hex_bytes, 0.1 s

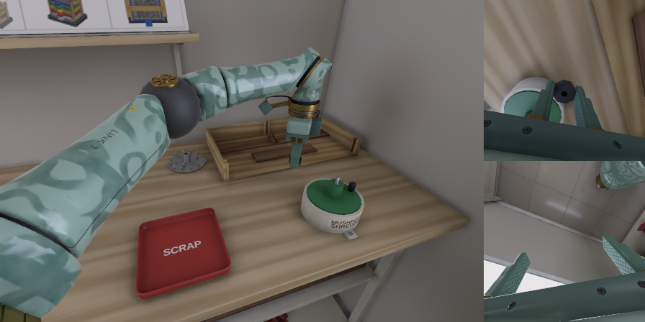R 525 190 -355, 0 100 0, -80 0 60, 110. L 136 311 493, 0 100 0, 33 0 94, 29. Base. Head 37 33. Camera 1298, 0 54 84, 100 0 0

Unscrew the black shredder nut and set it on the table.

8008008008008008000008558198E37FB8028C1FFF800800800800800
